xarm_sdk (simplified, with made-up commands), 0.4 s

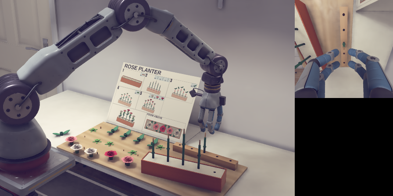R 813 -353 151, 0 -1 -100, 100 2 0, 22, tips 18 -19 147, 18 19 147, -18 19 147, -18 -19 146. Base. Camera -416 -927 802, 76 53 -37, 57 -82 0
arm.set_servo_cartesian([813.3, -353.2, 151.1, -180.0, 0.3, 91.0])
arm.set_gripper_position(148)
arm.move_thumb(18.5, -19.1, 146.6)
arm.move_index(18.4, 18.9, 146.6)
arm.move_middle(-18.4, 18.9, 146.7)
arm.move_ring(-18.4, -19.0, 146.3)
base.move(0.0, 0.0, 0.0)

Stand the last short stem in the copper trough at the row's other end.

arm.set_servo_cartesian([812.6, -352.6, 118.4, -180.2, -0.1, 90.5])
arm.set_gripper_position(151)
arm.move_thumb(18.4, -20.0, 146.6)
arm.move_index(18.4, 19.2, 146.7)
arm.move_middle(-18.4, 19.1, 146.7)
arm.move_ring(-18.4, -19.1, 146.2)
base.move(0.0, 0.2, 0.0)
